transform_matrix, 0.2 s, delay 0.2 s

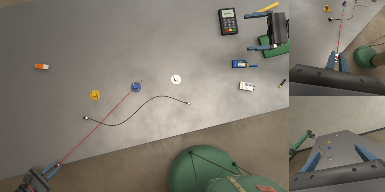R 741 -2 1105, 4 99 -13, 100 -3 4, 110. L 299 797 896, 51 -58 -64, -75 -66 0, 13. Camera 425 409 1951, 13 -1 -99, -9 -100 0
right matrix: -0.036 0.999 0.038 0.741 0.136 -0.032 0.990 -0.002 0.990 0.040 -0.135 1.105; gripper: 0.110
left matrix: 0.424 -0.752 0.505 0.299 -0.483 -0.659 -0.576 0.797 0.766 0.000 -0.642 0.896; gripper: 0.013

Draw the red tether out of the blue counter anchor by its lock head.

right matrix: -0.036 0.999 0.038 0.741 0.136 -0.033 0.990 -0.002 0.990 0.041 -0.135 1.105
left matrix: 0.424 -0.751 0.506 0.292 -0.483 -0.660 -0.576 0.805 0.766 0.000 -0.642 0.897; gripper: 0.000
